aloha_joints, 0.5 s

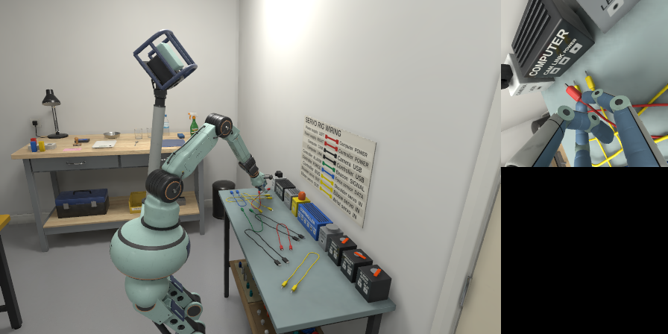R joints -37 42 93 -80 11 -91, 547 395 63, 54 25 -80, -75 -29 -60, 14, tips 0 28 101, 8 -1 143, -9 -1 143. Torso joints 266. Base. Camera 4 -1278 795, 24 92 -32, 97 -25 3
[-0.647, 0.727, 1.624, -1.398, 0.196, -1.583, 0.10, 0.000, 0.028, 0.101, 0.008, -0.001, 0.143, -0.009, -0.001, 0.143, 0.266, 0.000, 0.000, 0.000]

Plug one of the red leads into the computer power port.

[-0.656, 0.799, 1.460, -0.962, 0.440, -1.768, 0.12, 0.000, 0.028, 0.101, -0.011, -0.002, 0.132, 0.011, -0.002, 0.132, 0.266, 0.000, 0.000, 0.000]
